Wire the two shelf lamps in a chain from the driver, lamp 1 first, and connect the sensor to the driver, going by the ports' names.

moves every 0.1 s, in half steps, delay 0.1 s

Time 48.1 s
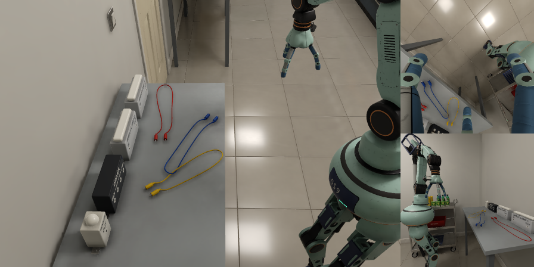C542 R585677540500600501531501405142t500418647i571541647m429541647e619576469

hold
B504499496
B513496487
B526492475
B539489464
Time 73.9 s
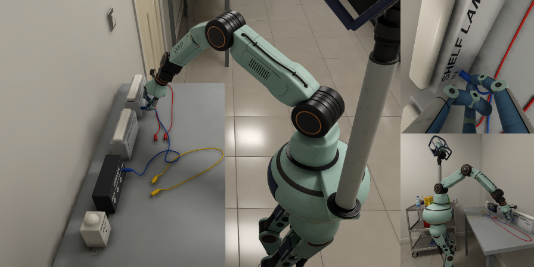C542 R433731555447584506583554488022t500528603i508511648m491513648e516625506

R509506499499500503500
R513506498i488495494m510492494
R509504499i489499495m510497495
hold
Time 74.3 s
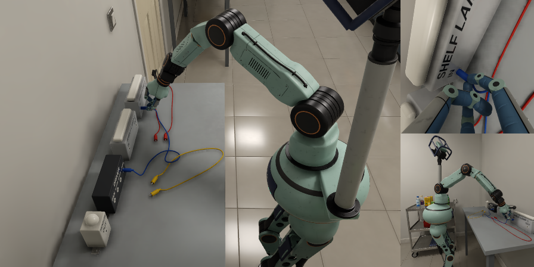C542 R435732555446584506583555488014t500528602i507504646m492505647e517623506

hold
Ri508505500m494503500
Ri511506499m491505500
Ri511506499m489506499
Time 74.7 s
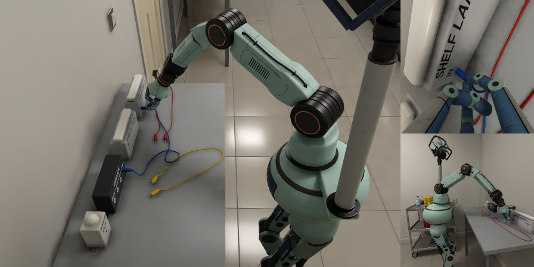C542 R435732555445584506583555488014t500528603i507503645m491505646e517623506

Ri507504500m496503500
Ri499500502m502500501
Ri496498502m505498501
Ri495498501
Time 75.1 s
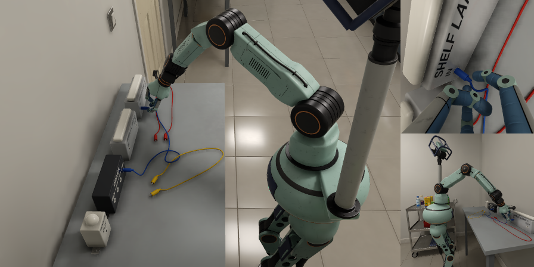C542 R435733555446584506583555488028t500528602i517509645m484509646e518623506

hold
hold
R520484494
R541468486500496500500
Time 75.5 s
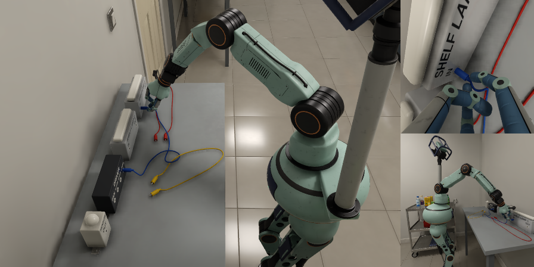C542 R436732555446584506583555488022t500528602i512507646m487507647e518621506

R541466479502482499500
R531476474499466496500
R520484469500450493500
R514488464500438493500
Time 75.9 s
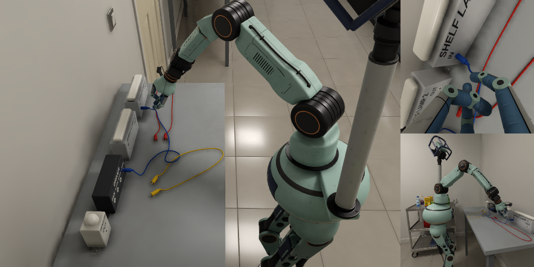C542 R444726549447585497585553503021t500528603i512507646m488507647e523615505

R507492461501434494500
R503496462503430493500
R499500464503428493500
R496502466504430495500
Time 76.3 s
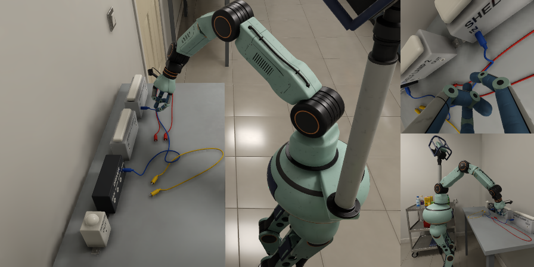C542 R445724540459588474574548546021t500528602i512507646m488507647e520620507

R495504465505430494500
R494504463507430495500
R494508463505430497500
R496512462506432498500
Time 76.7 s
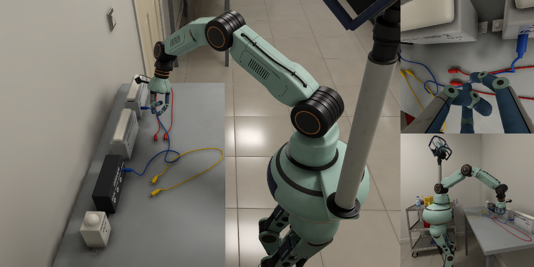C542 R445725532480590462542543580021t500528603i512507646m488507647e514628506

R496518462506434498500
R496522462506438498500
R495528465506448501500
R497532471503462501500
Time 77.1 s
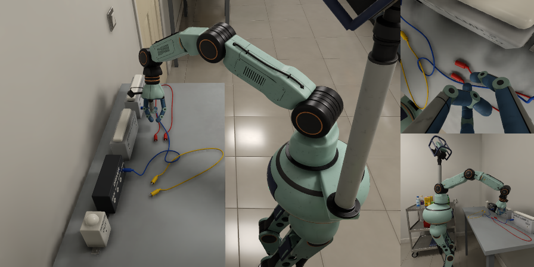C542 R445729525499592461504539592021t500528602i512507646m488507647e509634503

R501536477502480499500
R501536484
R500522493
hold
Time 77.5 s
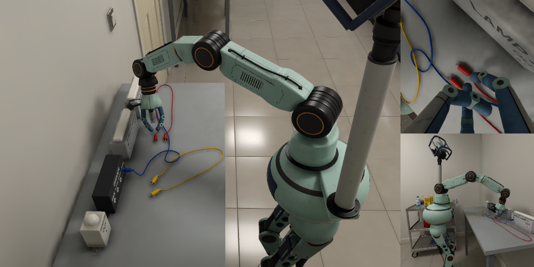C542 R445736520506593463487537592021t500528602i512507646m488507647e506638500

R500500500
hold
hold
R502506496499500503500
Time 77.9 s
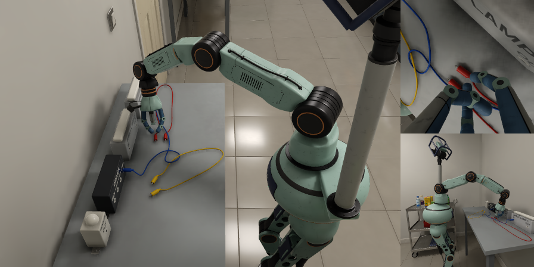C542 R445737519506593463488537592021t500528602i512507646m488507647e505639500

R502514492499498503500
R502516492
R501516494
R501514497
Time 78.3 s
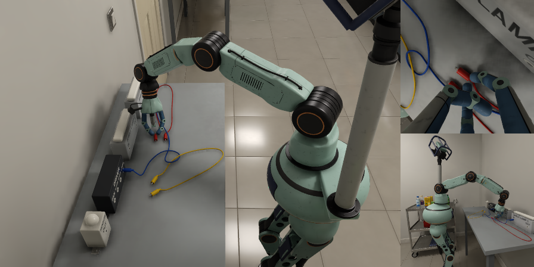C542 R445740518505593463486537592021t500528602i512507646m488507647e505639500

R500512500
hold
Ri499501501
Ri499502502m500503501
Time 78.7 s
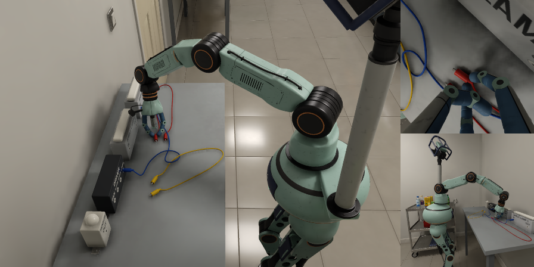C542 R445741518505593463486537592020t500528602i512506646m488505646e505640500

Rm500505502
Ri500504503m500506502
Ri501505502m500507502
Ri489496495m513497495
Ri486494492m517494492
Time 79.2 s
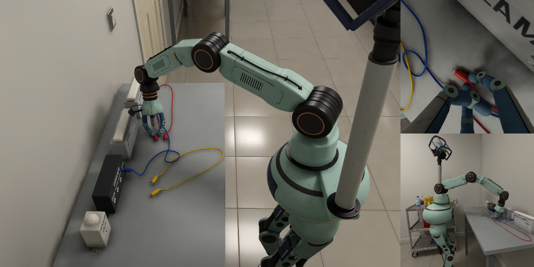C542 R445741518505593463486537592019t500528603i510506647m489507647e505640500

Ri487495493m515494493
Ri487499495m512497495
Ri487501495m511499496
hold
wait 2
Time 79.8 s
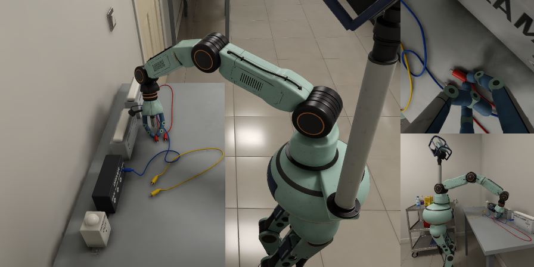C542 R445742518505593463486537592015t500528602i510502646m492503646e505640500

hold
Rm510499496
hold
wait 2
R502480503
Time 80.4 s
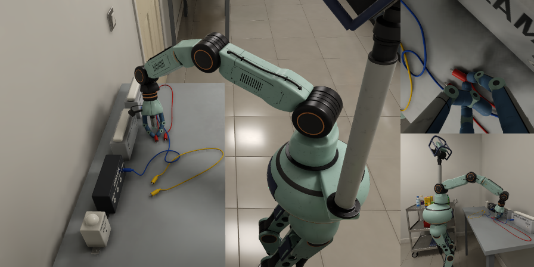C542 R445742518505593463486537592015t500528603i509502646m492503646e505640500

R507454510
R510426518500506500500
R513408525498514501500
R516400537498528504500
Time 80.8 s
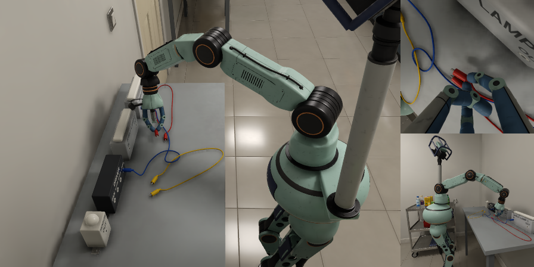C542 R447730521503593463489537592016t500528602i509503646m491504647e509630500

R520398550499544506500m511497495
R526408562499560506500
R528420573500568507500
R528438580501570509500
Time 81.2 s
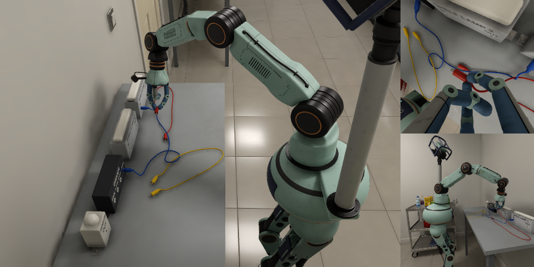C542 R450711531488592464516538591015t500528602i509503646m491505647e518618502

R528452583503570508500
R527466586505572507500
R528478587507572507500
R527494588507572507500
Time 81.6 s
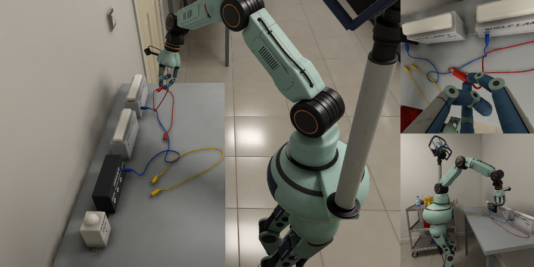C542 R456700549466591478559539571015t500528602i509503646m491505647e530607504

R527510588508572504500
R523536586508572504500
R521560583509572503500
R510580575510566500500
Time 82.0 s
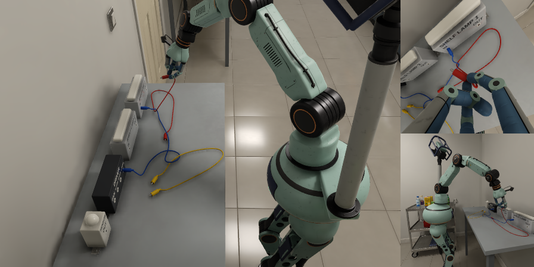C542 R461702569457590504586540533015t500528602i509503646m491505647e535604506

R495592564510556500500
R469594550507540500500
R447586539504524499500
R433570526
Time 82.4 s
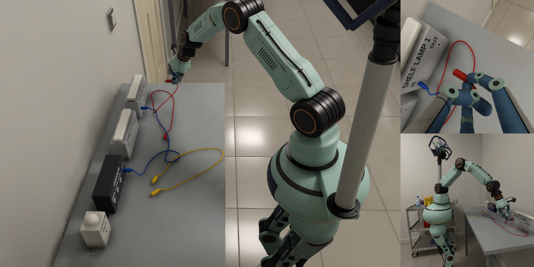C542 R459722586463589527592540495015t500528603i509503646m491504647e526620513

R430554514502502499500
R437538507
R450526501
R471514500
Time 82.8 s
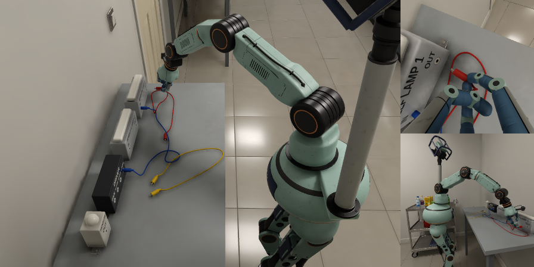C542 R445733589464589528592539493015t500528602i508503646m491505647e519636515

hold
hold
hold
R494500499503498501500
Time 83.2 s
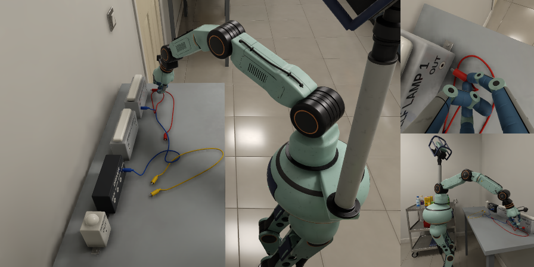C542 R443734589464589528592540493015t500528603i508503646m491505647e518637515

R487498499
R487498499500496500500
R487498499500496500500
R487498502
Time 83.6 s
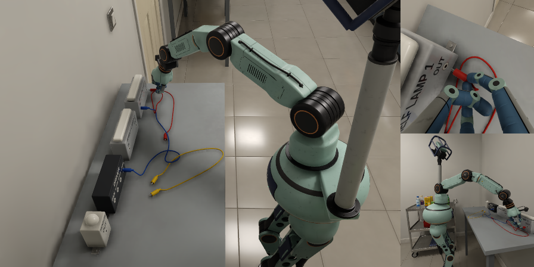C542 R441733589463589528592540495015t500528602i508503646m491505647e518638515

R487500502
R486500500501500502500
R487500499501498504500
R487498499500496510500
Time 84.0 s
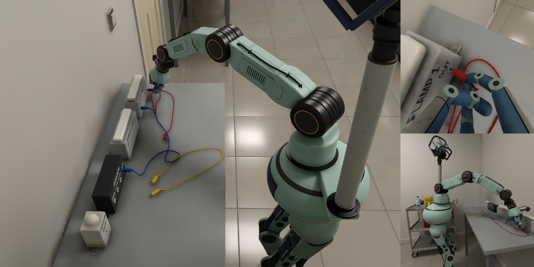C542 R438733589463588528592540496015t500528602i508503646m491505647e516640515

R487498499500496514500
R486498500502496518500
R486496500502496518500
R484494501501496516500i488495494m511492494
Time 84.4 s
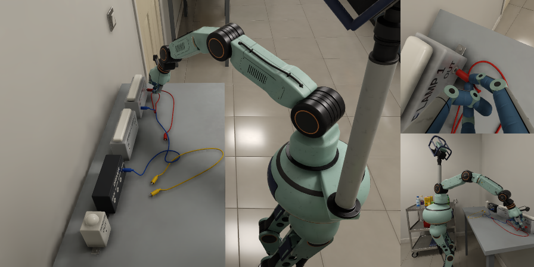C542 R436733589453584528587549499019t500528603i508508647m491509648e518639516

R481494501501498512500i489493493m511490493
R478496500500498507500i489491493m511488493
R476496500
hold
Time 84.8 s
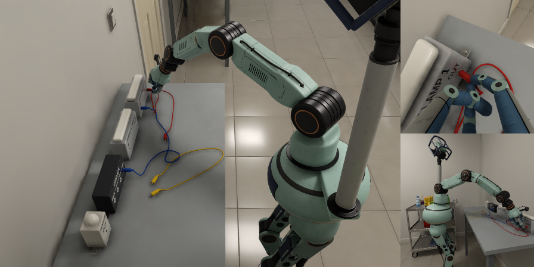C542 R434732589447581527584555500021t500528602i509510647m492512648e518639516

hold
R493502500
R500504500
R506506501
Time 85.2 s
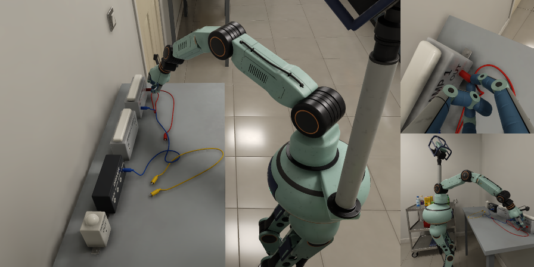C542 R435732589447581527584555500020t500528602i509508647m492511648e519638516

R508506502
R506504501i489496494
R503502501i490499496m510495495
Rm510497495
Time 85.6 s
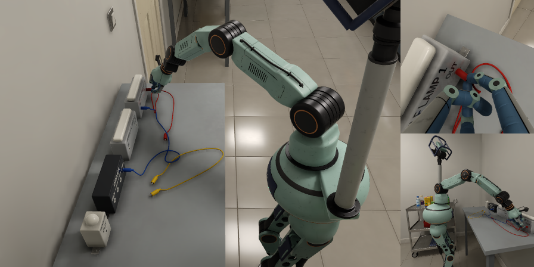C542 R436733589447580527583555501014t500528602i508503645m492504647e519637517

Ri491501496m510498495
hold
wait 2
R501502502
hold
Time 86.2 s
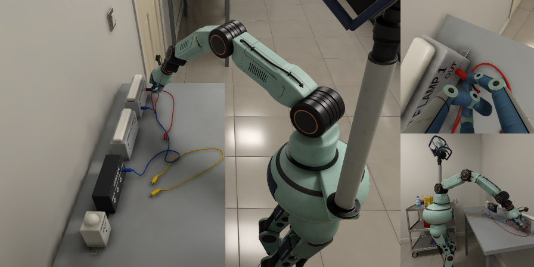C542 R436733589447580527583555501014t500528603i507502645m492504647e519637517

hold
hold
Ri508505500m494503500
Ri511506499m491505500
Ri511506499m489507500
